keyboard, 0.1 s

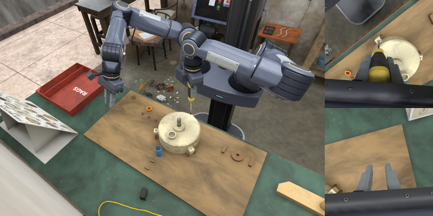R -268 627 601, -24 94 -25, -72 0 69, 24. L 82 599 615, 0 100 0, 24 0 -97, 29. Base. Camera 1673, -5 75 66, 100 7 0

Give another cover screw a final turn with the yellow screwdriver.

L> r8 q12 x29
